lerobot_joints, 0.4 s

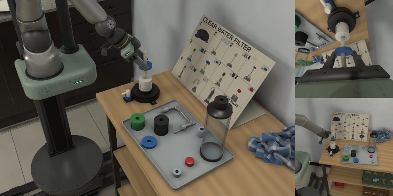R joints 14 11 62 138 -70 -4 50, 328 350 161, 27 58 -77, -91 41 0, 55. Torso joints 537. Base. Camera 1289 -148 906, -67 35 -65, 47 88 0
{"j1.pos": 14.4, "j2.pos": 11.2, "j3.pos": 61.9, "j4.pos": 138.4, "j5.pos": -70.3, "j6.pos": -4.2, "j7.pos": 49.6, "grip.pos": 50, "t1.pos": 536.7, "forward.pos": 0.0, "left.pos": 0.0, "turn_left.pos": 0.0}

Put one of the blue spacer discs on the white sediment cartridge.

{"j1.pos": -8.6, "j2.pos": 11.3, "j3.pos": 37.4, "j4.pos": 139.3, "j5.pos": -51.0, "j6.pos": -9.2, "j7.pos": 30.6, "grip.pos": 44, "t1.pos": 536.1, "forward.pos": 0.0, "left.pos": 0.1, "turn_left.pos": 0.0}
